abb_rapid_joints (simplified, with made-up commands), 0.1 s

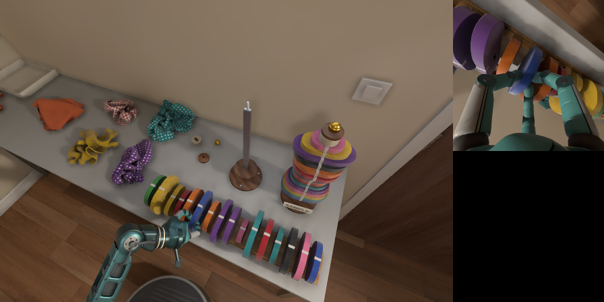R joints 7 -13 123 -41 -77 -79, 426 -116 901, 61 -8 -79, 13 99 0, 15, tips 0 -21 152, 12 7 149, -11 7 150. Torso joints 732. Base. Camera 246 -358 1692, 53 22 -82, 30 -95 -6
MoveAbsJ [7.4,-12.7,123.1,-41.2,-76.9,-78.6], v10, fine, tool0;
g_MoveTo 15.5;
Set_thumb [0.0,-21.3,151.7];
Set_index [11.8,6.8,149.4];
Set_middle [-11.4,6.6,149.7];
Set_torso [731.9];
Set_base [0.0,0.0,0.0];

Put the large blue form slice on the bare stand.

MoveAbsJ [7.6,-12.0,125.2,-40.3,-79.1,-80.5], v100, fine, tool0;
g_MoveTo 0.0;
Set_thumb [0.0,-6.0,144.9];
Set_index [0.8,0.8,143.4];
Set_middle [-0.4,-0.4,143.7];
Set_base [0.1,0.0,0.0];
